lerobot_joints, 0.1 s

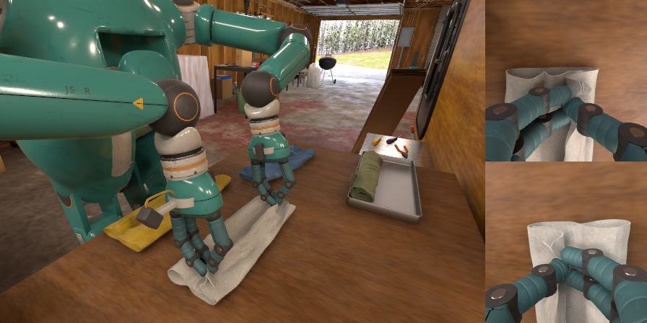R joints 71 56 -76 116 61 -77 -101, 430 -163 833, 23 0 -97, -97 0 -23, 0, tips 0 -6 146, 12 4 146, -12 5 147. L joints 84 42 -87 109 -117 73 90, 435 65 832, 24 -1 -97, 97 0 24, 0, tips 0 7 145, 12 -3 145, -12 -2 147. Torso joints 481. Base. Camera 624 -394 1138, -47 78 -41, 85 53 3
{"right_j1.pos": 70.8, "right_j2.pos": 56.5, "right_j3.pos": -75.6, "right_j4.pos": 116.3, "right_j5.pos": 60.6, "right_j6.pos": -76.6, "right_j7.pos": -101.4, "right_grip.pos": 0, "right_thumb_x.pos": 0.0, "right_thumb_y.pos": -6.0, "right_thumb_z.pos": 146.0, "right_index_x.pos": 11.5, "right_index_y.pos": 3.6, "right_index_z.pos": 146.2, "right_middle_x.pos": -11.5, "right_middle_y.pos": 5.0, "right_middle_z.pos": 147.2, "left_j1.pos": 83.5, "left_j2.pos": 41.9, "left_j3.pos": -86.9, "left_j4.pos": 109.0, "left_j5.pos": -117.3, "left_j6.pos": 73.3, "left_j7.pos": 90.2, "left_grip.pos": 0, "left_thumb_x.pos": 0.0, "left_thumb_y.pos": 6.7, "left_thumb_z.pos": 144.9, "left_index_x.pos": 11.5, "left_index_y.pos": -3.4, "left_index_z.pos": 145.2, "left_middle_x.pos": -11.5, "left_middle_y.pos": -2.2, "left_middle_z.pos": 146.7, "t1.pos": 480.7, "forward.pos": 0.0, "left.pos": 0.0, "turn_left.pos": 0.0}

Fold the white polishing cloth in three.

{"right_j1.pos": 70.7, "right_j2.pos": 56.5, "right_j3.pos": -75.7, "right_j4.pos": 116.4, "right_j5.pos": 60.4, "right_j6.pos": -76.5, "right_j7.pos": -101.3, "right_grip.pos": 0, "right_thumb_x.pos": 0.0, "right_thumb_y.pos": 7.0, "right_thumb_z.pos": 137.0, "right_index_x.pos": 11.5, "right_index_y.pos": -3.4, "right_index_z.pos": 141.2, "right_middle_x.pos": -11.5, "right_middle_y.pos": -4.0, "right_middle_z.pos": 141.2, "left_j1.pos": 83.5, "left_j2.pos": 41.9, "left_j3.pos": -86.9, "left_j4.pos": 109.2, "left_j5.pos": -117.3, "left_j6.pos": 73.4, "left_j7.pos": 90.3, "left_grip.pos": 0, "left_thumb_x.pos": 0.0, "left_thumb_y.pos": -5.2, "left_thumb_z.pos": 137.9, "left_index_x.pos": 11.5, "left_index_y.pos": 1.6, "left_index_z.pos": 141.2, "left_middle_x.pos": -11.5, "left_middle_y.pos": 3.8, "left_middle_z.pos": 140.7, "t1.pos": 480.7, "forward.pos": -0.2, "left.pos": 0.0, "turn_left.pos": 0.0}
